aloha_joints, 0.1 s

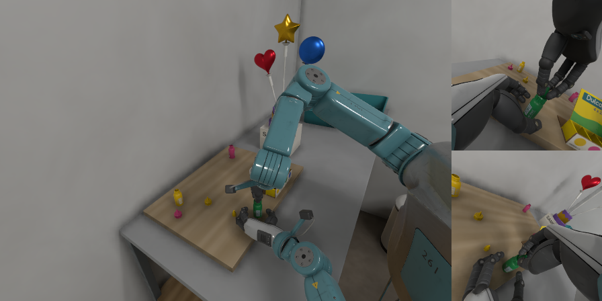R joints 142 30 -126 108 102 -108 157, 485 -272 99, -2 -8 -100, -8 -99 8, 1, tips 16 39 123, 24 56 125, 6 54 125. L joints 78 0 -85 92 7 -35 137, 488 -265 46, -13 -94 -33, -99 14 0, 52, tips 15 -14 124, 21 -80 125, 4 -80 125. Torso joints 174. Base. Camera 575 215 555, -2 -86 -51, -100 6 -7
[1.357, 0.008, -1.491, 1.599, 0.130, -0.615, 2.384, 0.54, 0.015, -0.014, 0.124, 0.021, -0.080, 0.125, 0.004, -0.080, 0.125, 2.482, 0.529, -2.191, 1.882, 1.789, -1.882, 2.742, 0.01, 0.016, 0.039, 0.123, 0.024, 0.056, 0.125, 0.006, 0.054, 0.125, 0.174, 0.000, 0.000, 0.000]

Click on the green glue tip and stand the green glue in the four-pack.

[1.360, 0.008, -1.490, 1.601, 0.132, -0.617, 2.384, 0.54, 0.015, -0.014, 0.124, 0.021, -0.080, 0.125, 0.004, -0.080, 0.125, 2.490, 0.534, -2.186, 1.879, 1.796, -1.888, 2.731, 0.00, 0.016, 0.047, 0.120, 0.023, 0.052, 0.124, 0.006, 0.050, 0.123, 0.174, 0.000, 0.000, 0.000]
